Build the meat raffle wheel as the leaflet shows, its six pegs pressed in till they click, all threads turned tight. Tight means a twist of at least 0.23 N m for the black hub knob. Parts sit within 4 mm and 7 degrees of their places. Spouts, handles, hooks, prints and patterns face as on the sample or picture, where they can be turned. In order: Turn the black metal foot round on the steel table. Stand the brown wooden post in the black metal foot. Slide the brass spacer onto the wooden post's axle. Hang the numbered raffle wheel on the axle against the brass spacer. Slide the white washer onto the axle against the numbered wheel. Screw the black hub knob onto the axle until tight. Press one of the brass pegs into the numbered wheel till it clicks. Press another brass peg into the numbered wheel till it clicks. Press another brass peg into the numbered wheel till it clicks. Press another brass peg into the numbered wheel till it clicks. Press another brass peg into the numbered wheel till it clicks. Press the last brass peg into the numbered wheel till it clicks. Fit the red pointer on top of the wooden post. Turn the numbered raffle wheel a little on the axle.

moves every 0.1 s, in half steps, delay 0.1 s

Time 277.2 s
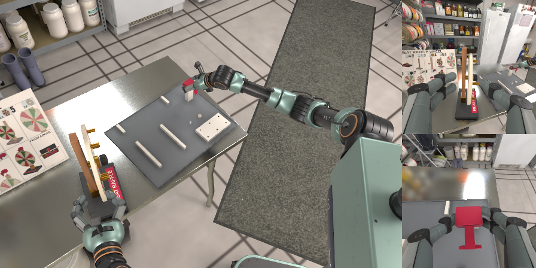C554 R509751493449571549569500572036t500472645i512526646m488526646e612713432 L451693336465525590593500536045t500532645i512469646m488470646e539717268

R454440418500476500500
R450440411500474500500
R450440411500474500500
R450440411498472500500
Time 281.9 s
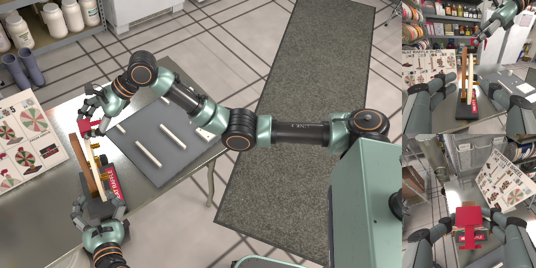C554 R438682383434570474463500593036t500472645i512526646m488526646e544682386 L451693336465525590593500536045t500532645i512469646m488470646e540717268

R476500487
R474500488
R476500487499500502500
R482502492
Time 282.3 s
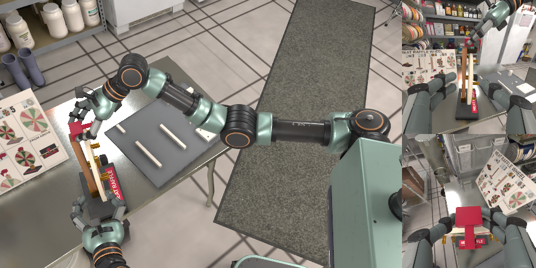C554 R433682381434570473463500593036t500472645i512526646m488526646e542676384 L451693336465525590593500536045t500532645i512469646m488470646e540717268

R490504494
R495502497
R501504498
R504504499
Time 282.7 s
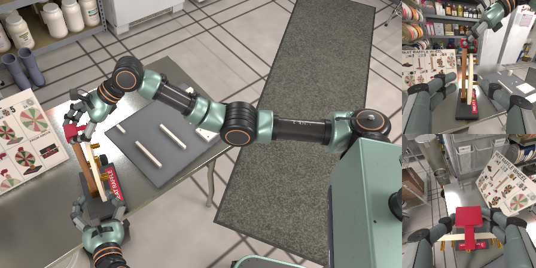C554 R429684380433570473463501593036t500472645i512526646m488526646e542673384 L451693336465525590593500536045t500532645i512469646m488470646e540717268

R506504499
R504506499
R504508499
R504508499
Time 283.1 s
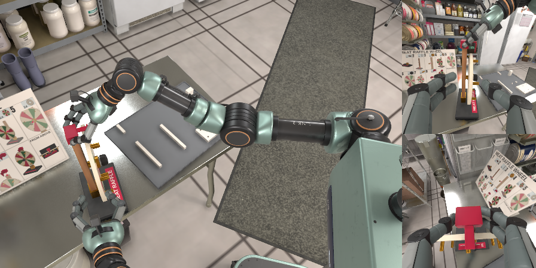C554 R429685380433569473463500593036t500472645i512526646m488526646e542674383 L451693336465525590593500536045t500532645i512469646m488470646e540717268

R504510499
R504512499
R502516500 L502498500
R500516500
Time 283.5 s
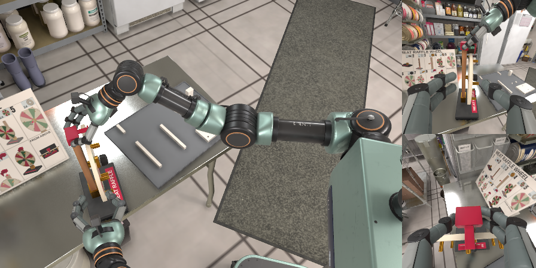C554 R429687380433569473463500593036t500472644i512526646m488526646e542675383 L451693336465525590593500536045t500532645i512469646m488470646e540717268

R500520498
R500520498
R500522498
R500522498
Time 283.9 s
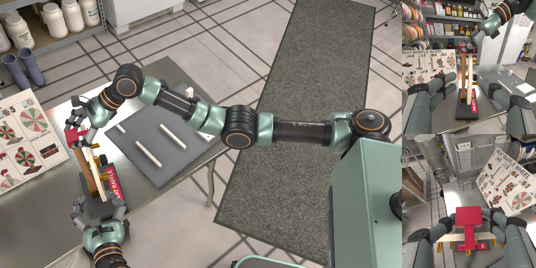C554 R429690379433569473463500593036t500472645i512526646m488526646e542676383 L451693336465525590593500536045t500532645i512469646m488470646e539717268

R500522498
R500528498
R500534500
R500540500
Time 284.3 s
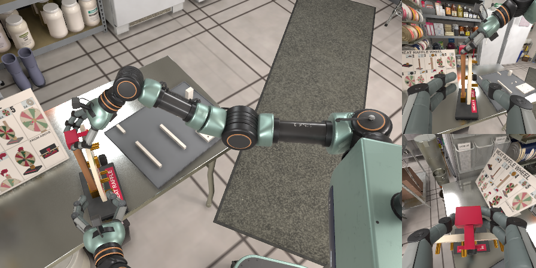C554 R428690379432568473463499593036t500473644i512526646m488526646e542676383 L451692336465524590593500536045t500532645i512469646m488470646e539717268

R500540500
hold
R500532500
R500524500
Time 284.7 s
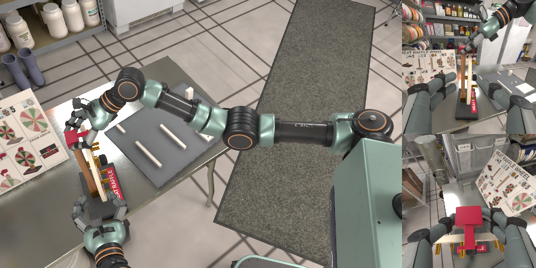C554 R428691379431568473463499593036t500473644i512526646m488526646e542677383 L451692336465524590593500536045t500532645i512469646m488470646e539717268

R500514502
R502504501
R504500501
R504498499
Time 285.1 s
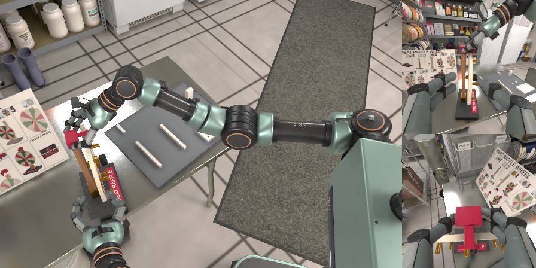C554 R428690379433569473463500593036t500473644i512526646m488526646e542676383 L451693336465525590593500536045t500532645i512469646m488470646e539717268

hold
hold
hold
R504498499
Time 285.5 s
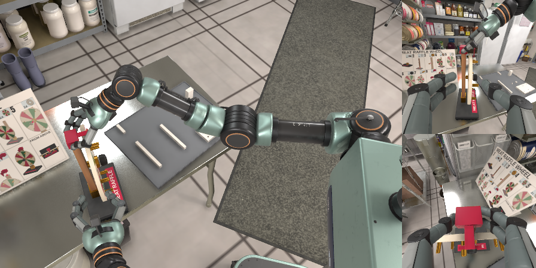C554 R428690379433569473463500593036t500473644i512526646m488526646e542676383 L451693336465525590593500536045t500532645i512469646m488470646e539717268

hold
hold
Rt500518494i500486496m500486496
R504496499t500502500i500499500m500499500
